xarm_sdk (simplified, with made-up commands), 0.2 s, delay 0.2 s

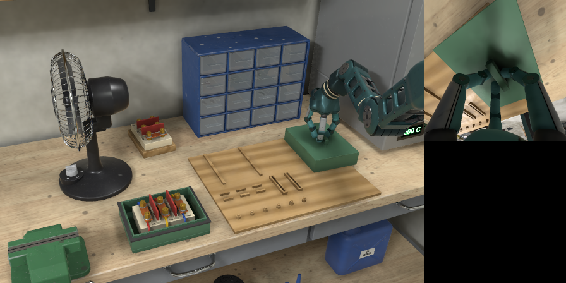R 449 -410 72, 0 0 -100, -99 11 0, 19, tips 0 -16 153, 18 10 153, -15 9 152. Base. Camera 12 836 833, 48 -70 -53, -82 -57 2
arm.set_servo_cartesian([449.4, -410.3, 71.9, 180.0, -0.2, -96.1])
arm.set_gripper_position(111)
arm.move_thumb(0.0, -15.8, 152.9)
arm.move_index(18.2, 10.5, 153.0)
arm.move_middle(-14.9, 8.6, 152.4)
base.move(0.0, 0.0, 0.0)

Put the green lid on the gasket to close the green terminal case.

arm.set_servo_cartesian([449.5, -410.0, 71.7, 180.0, -0.2, -96.1])
arm.set_gripper_position(2)
arm.move_thumb(0.0, -7.2, 152.4)
arm.move_index(17.4, 10.6, 152.9)
arm.move_middle(-8.4, 5.0, 152.5)
base.move(0.1, 0.0, 0.0)
